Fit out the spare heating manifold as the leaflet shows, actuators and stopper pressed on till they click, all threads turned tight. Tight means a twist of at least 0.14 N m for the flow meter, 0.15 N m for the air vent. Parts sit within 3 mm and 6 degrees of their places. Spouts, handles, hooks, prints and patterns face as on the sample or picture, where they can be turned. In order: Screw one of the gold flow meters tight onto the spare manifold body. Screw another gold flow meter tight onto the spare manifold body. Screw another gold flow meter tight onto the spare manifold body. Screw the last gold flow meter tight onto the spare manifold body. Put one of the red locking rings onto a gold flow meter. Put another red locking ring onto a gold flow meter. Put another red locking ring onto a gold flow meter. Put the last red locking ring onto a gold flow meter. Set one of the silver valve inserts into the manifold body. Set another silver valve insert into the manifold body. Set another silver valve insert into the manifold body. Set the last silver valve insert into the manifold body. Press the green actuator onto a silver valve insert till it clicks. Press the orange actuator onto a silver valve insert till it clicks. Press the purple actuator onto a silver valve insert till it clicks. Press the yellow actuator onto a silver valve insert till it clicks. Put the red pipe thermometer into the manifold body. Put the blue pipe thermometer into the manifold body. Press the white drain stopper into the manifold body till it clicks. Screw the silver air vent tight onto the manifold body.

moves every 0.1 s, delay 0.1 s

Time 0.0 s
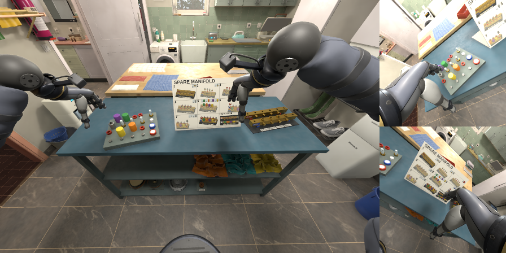C543 R539562338500600500497500600096t515488623i521606624m504606625r487607622l472604602e614540293 L410575345500600500503500400096t515512623i521394624m504394625r488393622l472396602e372574268 E498543

hold
B504500500
B514500500
B527500500
B539500500
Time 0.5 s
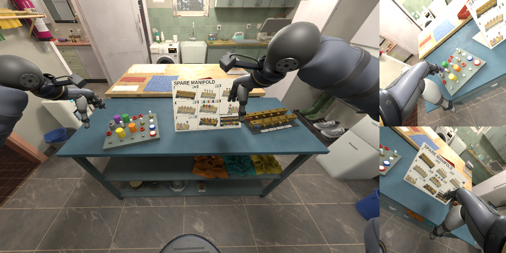C543 R539562338500600501497499600096t515488623i521606624m504606625r487607622l472604602e614540293 L410575346500600501503501400096t515512623i521394624m504394625r488393622l472396602e372574268 E498543

B550500500
B557500500
B561500500
B562500501
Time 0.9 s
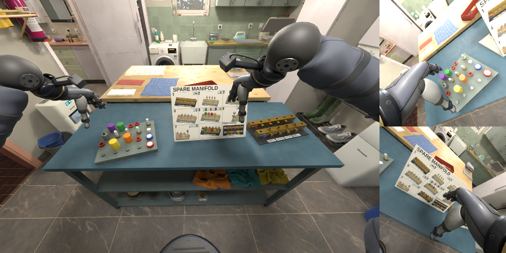C543 R539562338500600500497500600096t515488623i521606624m504606625r487607622l472604602e614540293 L410575345500600500504500400096t515512623i521394624m504394625r488393622l472396602e372574268 E498543

B560500501
B555500500
B546500500
B535500500
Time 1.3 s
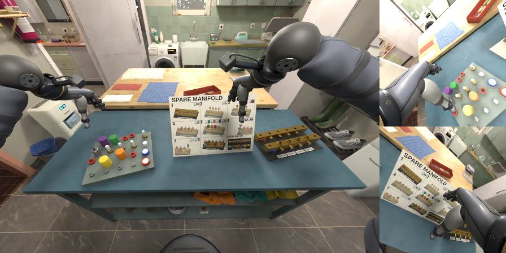C543 R539562338500600500497500600096t515488623i521606624m504606625r487607622l472604602e614540290 L410575345500600500503500400096t515512623i521394624m504394625r488393622l472396602e372574264 E498543

B522500500
B509500501
B502500508
B501500522
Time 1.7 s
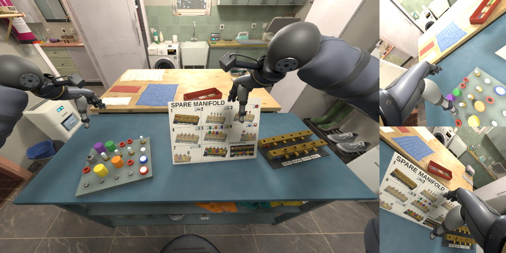C543 R539562338500600500497500600096t515488623i521606624m504606625r487607622l472604602e614540292 L410575345500600500503500400096t515512623i521394624m504394625r488393622l472396602e372574267 E498543

B503500538
R497501503 L497502501 B505500551
B507500561
L498500500 B507500568
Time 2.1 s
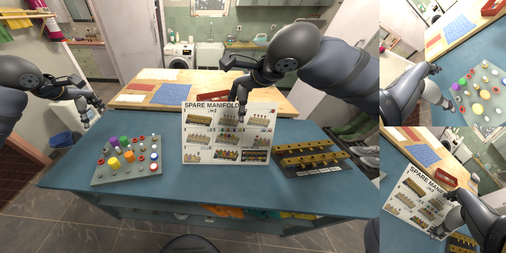C543 R539562338500600500497500600096t515488623i521606624m504606625r487607622l472604602e616540290 L409575345500600500504500400096t515512623i521394624m504394625r488393622l472396602e373574270 E498543

B507500571
R500499498 L500499498 B507501571
B507500566
B506500558
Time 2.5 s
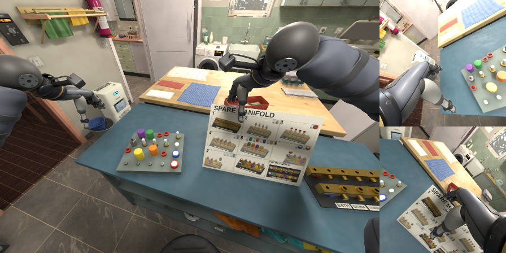C543 R539562338500600500497500600096t515488623i521606624m504606625r487607622l472604602e614540293 L409575345500600500503500400096t515512623i521394624m504394625r487393622l472396602e372574268 E498543

B504500547
B503500534
R502499498 L502499499 B502500517
L502499500
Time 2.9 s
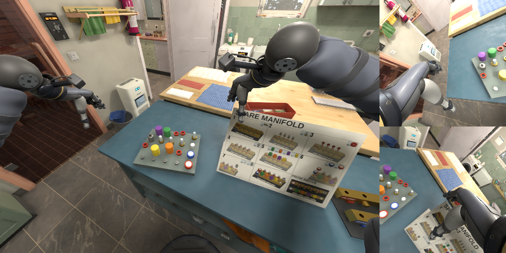C543 R539562338500600500497500600096t515488623i521606624m504606625r487607622l472604602e615540292 L409575345500600500503500400096t515512623i521394624m504394625r487393622l472396602e373574268 E498543

R503500500 L503499501
hold
hold
hold
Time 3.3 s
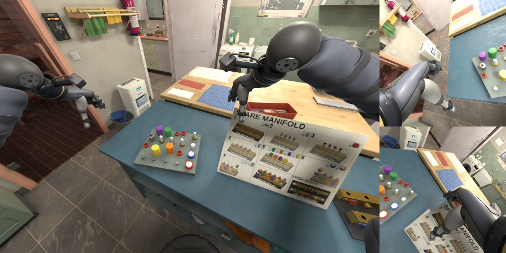C543 R539562338500600500497500600096t515488623i521606624m504606625r487607622l472604602e614540293 L410575345500600500503500400096t515512623i521394624m504394625r488393622l472396602e372574268 E498543

hold
Rr500499500
Ri501500500m501500500r500480501l501492504
Ri502500500m502500500r501448487l503463506
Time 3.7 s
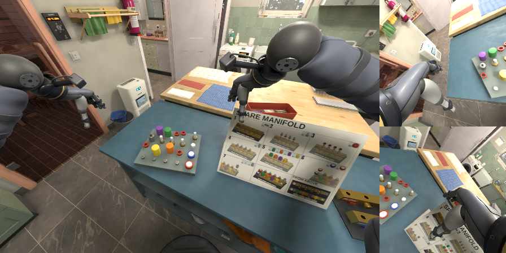C543 R539562338500600500497500600096t515488623i521606624m504606625r487605622l472604602e614540293 L410575345500600500503500400096t515512623i521394624m504394625r487393622l472396602e372574268 E498543

Ri502500500r502438457l507439486
Rr502460448l506448460
Rr502488463l504475456
Rr501499488l500497472
